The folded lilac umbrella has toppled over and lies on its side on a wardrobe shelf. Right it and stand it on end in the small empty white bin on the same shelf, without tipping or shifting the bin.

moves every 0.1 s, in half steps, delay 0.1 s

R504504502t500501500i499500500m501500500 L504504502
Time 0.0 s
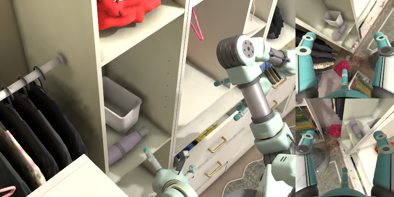C551 R580832512424561475490527596142t500418647i571541647m429541647e576760504 L520807427488568573598497519142t500582647i571459647m429459647e552750321

R502500503502502496500t500509500i492496500m508496500
R498500504506506491500t500512500i490494500m510494500
R491496504514510482500t500511500i491494500m509494500
R483496507522514472500t500508499i491495499m509495499
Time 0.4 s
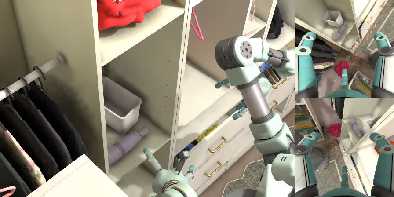C551 R580832513426563477493526596127t500428647i562536647m438536647e575761503 L520807427488567573598497519142t500582647i571459647m429459647e552750321

R477494509531518461500t500506500i491495500m509495500
R471494511538520450500t500505500i491495500m509495500
R467496512546518445500t500506500i490494500m510494500
R464498511550516442500t500507500i490494500m510494500
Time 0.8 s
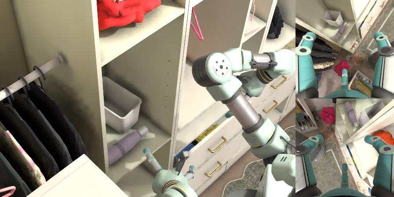C551 R576831514441580496506509599106t500436647i551530647m449530647e558766492 L520807427488567573598497519142t500582647i571459647m429459647e552750321

R463500510551512441500t500508500i490494500m510494500
R463504510551508441500t500508500i491495500m509495500
R460508509553504443500t500508500i496498500m504498500
R459512507555500443500t500508500i496498500m504498500
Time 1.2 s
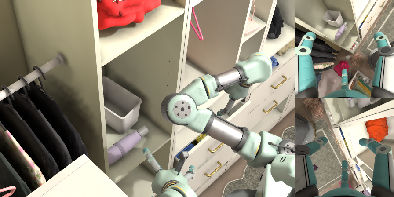C551 R571831516471592525511477597082t500446647i540523647m460523647e535789474 L520807427488567573598497519142t500582647i571459647m429459647e552750321

R456516507555494443500t500508500i498499500m502499500
R455518505555490443500t500503500i493496499m507496499
R455522505554482442500t500513498i481489495m519489495
R455526505554476442500t500504499i496497499m504497499
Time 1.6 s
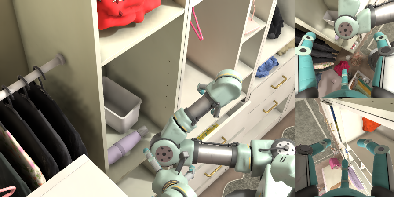C551 R564833518499585552496448585069t500454647i535520646m465520646e526824460 L520807427488567573598497519142t500582647i571459647m429459647e552750321

R455530503552468438500t500501500i506503501m494503501
R454534501548462436500t500496501
R454536498543454433500
R453538497538450429500
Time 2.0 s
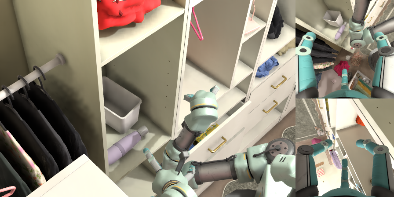C551 R556837518514564576462433564068t500457646i536521646m464521646e532859455 L520807427488567573598497519142t500582647i571459647m429459647e552750321

R452540495533446425500
R451540493527442421500
R449542490521440419500
R447544488517440417500
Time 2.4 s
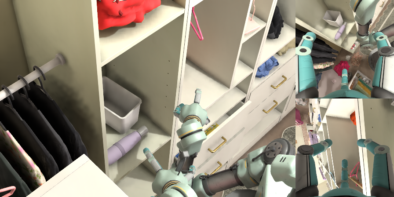C551 R548842518511543589421449534070t500457647i537521647m463521647e546883454 L520807427488567573598497519142t500582647i571459647m429459647e552750321

R447546488514442416500
R447548488511442416500
R447548488508442415500
R447548488506442415500
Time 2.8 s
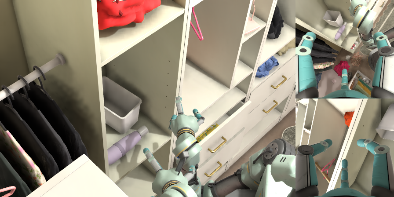C551 R539849515499534594400491502070t500457647i537521647m463521647e558895453 L520807427488567573598497519142t500582647i571459647m429459647e552750321

R447550488504444416500
R447554491502444417500
R449556494501444418500
R450558496499444420500
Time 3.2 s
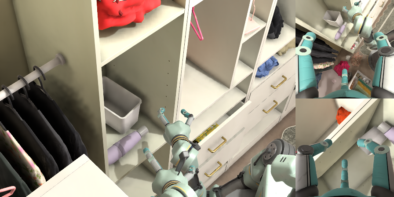C551 R529856513485535592411537472070t500457647i537521647m463521647e565900451 L520807427488567573598497519142t500582647i571459647m429459647e552750321

R453560499497444421500
R454562501496444422500
R458564503494442426500
R460566506492442427500e486490505
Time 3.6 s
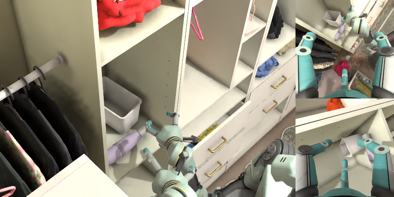C551 R521866512476545586448569449070t500457647i537521647m463521647e567901448 L520807427488567573598497519142t500582647i571459647m429459647e552750321

R464566508488440432500e484490512
R467568512486440436500
R469570512484438443500
R471570511482436447500
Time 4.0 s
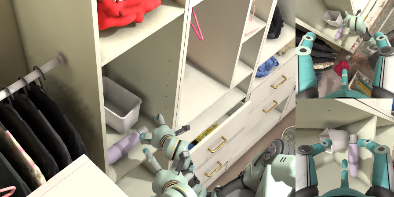C551 R514877513470561573496576435070t500457647i537521647m463521647e566901450 L520807427488567573598497519142t500582647i571459647m429459647e552750321

R474568511479434454500
R477564509478434459500
R481556511478440469500
R485546510479448478500e470478514
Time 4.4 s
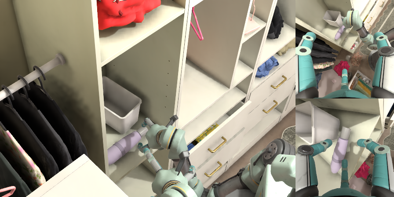C551 R509889514465577554538564433070t500457647i537521647m463521647e562898451 L520807427488567573598497519142t500582647i571459647m429459647e552750321

R491532509483458487500e471478508
R495522506487470492500
R497512502490480497500
R501506502
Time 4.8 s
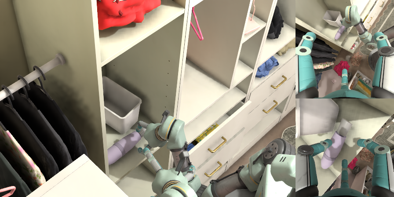C551 R507894515461584538558554439070t500457647i537521647m463521647e559896454 L520807427488567573598497519142t500582647i571459647m429459647e552750321

hold
L505500504
hold
hold
hold
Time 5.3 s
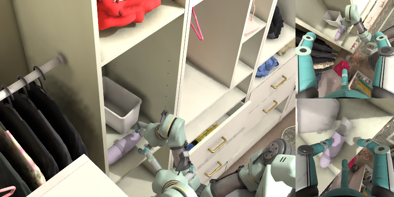C551 R507895515460585535560553440070t500457647i537521647m463521647e558895454 L520807427488567573598497519142t500582647i571459647m429459647e552750321

hold
R507502503
R508502504
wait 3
Rt500491500i494497500m506497500
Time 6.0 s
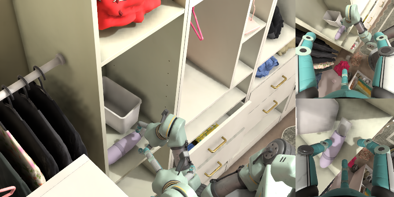C551 R507895515460585535560553440070t500457647i537521647m463521647e558896454 L520807427488567573598497519142t500582647i571459647m429459647e552750321

Rt500482500i487493500m513493500
Ri487493500m513493500
Rt500490500i491495500m509495500
hold
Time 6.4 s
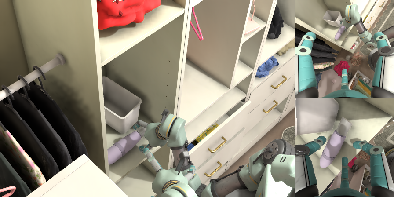C551 R507895515460585535560553440064t500440647i526515647m474515647e558896454 L520807427488567573598497519142t500582647i571459647m429459647e552750321

hold
Ri499499500m501499500
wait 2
R500508503
R495516506
R488528511
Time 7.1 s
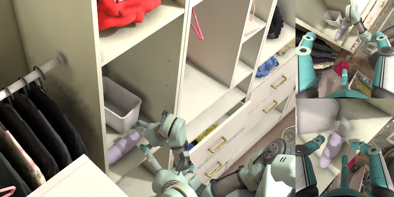C551 R507895515460585535560553440061t500438647i523513647m477513647e558896454 L520807427488567573598497519142t500582647i571459647m429459647e552750321

R482538516
R480544520
R480546520
R483540517
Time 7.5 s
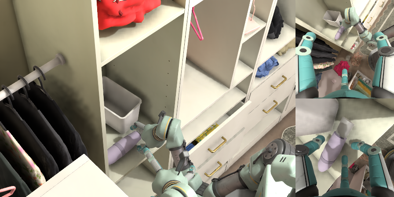C551 R504900517460585535560553440060t500438647i523513647m477513647e561898457 L520807427488567573598497519142t500582647i571459647m429459647e552750321

R488536514
R491526511500502500500
R496520508
R499510506
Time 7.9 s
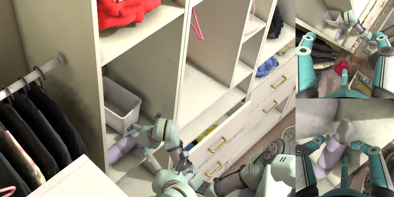C551 R501906519460585535560553440060t500438647i523513647m477513647e563899458 L520807427488567573598497519142t500582647i571459647m429459647e552750321

hold
R502504503i500501500
hold
Ri501502501
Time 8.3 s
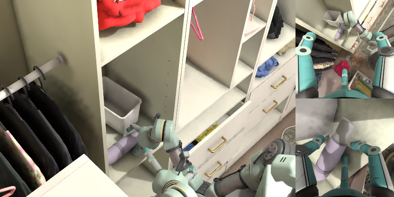C551 R500907520461585536560553439060t500438647i523512646m477513647e563899458 L520807427488567573598497519142t500582647i571459647m429459647e552750321

Ri502503501
Rt500503500i502504502
Rt500526500i503505502
Rt500522503
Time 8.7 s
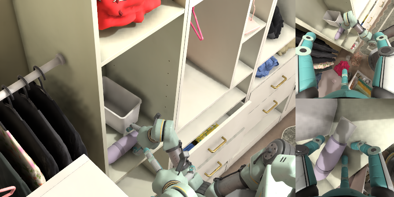C551 R500907520461585536560553439060t500439647i522513646m477513647e563899458 L520807427488567573598497519142t500582647i571459647m429459647e552750321

Rt500513505i504505502
Rt500511505i504501502
Rt500512504i504497501m501495499
Rt500519502i504494500m501493498
